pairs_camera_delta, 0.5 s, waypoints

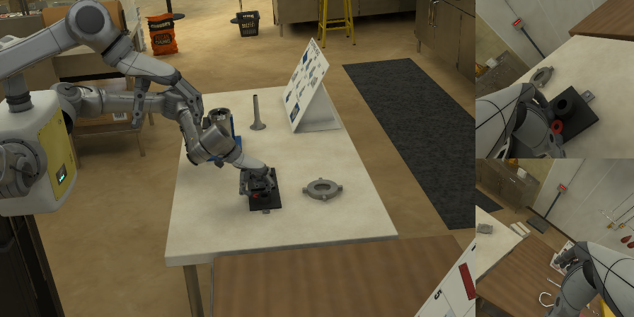R -142 -81 1090, 10 89 45, 100 -9 -3, 104, tips 9 -10 133, 25 112 135, 7 113 135, -11 113 131. L 61 116 1758, 10 89 45, -100 10 2, 18, tips 16 -27 122, 18 -74 124, 7 -47 80, -11 -44 71. Base. Camera 1794, -10 -89 -45

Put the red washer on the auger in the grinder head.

R: position x=+0 y=+0 z=+0 | L: position x=+0 y=+3 z=+1 grip=-1 thumb thumb_x=+0 thumb_y=+0 thumb_z=+0 index index_x=+0 index_y=+1 index_z=+0 middle middle_x=+0 middle_y=+0 middle_z=+0 ring ring_x=+0 ring_y=+0 ring_z=+0 | base forward=+0 left=+0 turn_left=+0.0
